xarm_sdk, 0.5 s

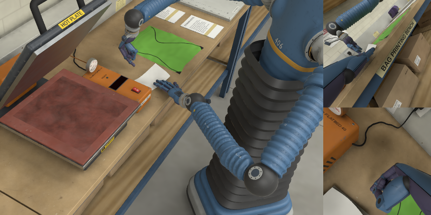R 611 -354 895, -32 43 -84, 51 -67 -54, 0, tips 22 47 91, 16 42 142, 6 34 80, -9 32 71. L 474 -134 801, 11 -35 -93, -28 89 -37, 32, tips 62 -120 84, 27 -161 111, 4 -173 116, -18 -163 112. Camera 1073 1243 2157, -27 -68 -68, -95 28 11
right.set_servo_cartesian([610.7, -353.6, 895.2, -147.6, -0.1, 37.3])
right.set_gripper_position(0)
right.move_thumb(22.0, 47.2, 90.7)
right.move_index(15.5, 42.0, 142.0)
right.move_middle(6.4, 34.0, 80.3)
right.move_ring(-8.5, 31.6, 70.5)
left.set_servo_cartesian([474.5, -134.3, 801.1, -158.6, -0.1, -162.5])
left.set_gripper_position(232)
left.move_thumb(62.0, -120.3, 83.9)
left.move_index(27.1, -160.7, 111.1)
left.move_middle(4.2, -173.3, 116.1)
left.move_ring(-18.1, -163.2, 112.1)

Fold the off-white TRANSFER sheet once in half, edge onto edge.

right.set_servo_cartesian([542.9, -314.1, 902.9, -152.8, -0.3, 35.7])
right.move_thumb(22.0, 47.1, 90.6)
right.move_index(15.6, 42.5, 142.7)
right.move_middle(6.3, 33.7, 80.8)
right.move_ring(-8.7, 31.2, 71.0)
left.set_servo_cartesian([474.1, -134.0, 800.8, -158.9, -0.1, -162.5])
left.set_gripper_position(222)
left.move_index(27.0, -160.6, 111.1)
left.move_middle(4.1, -170.2, 119.8)
left.move_ring(-18.4, -162.5, 113.1)
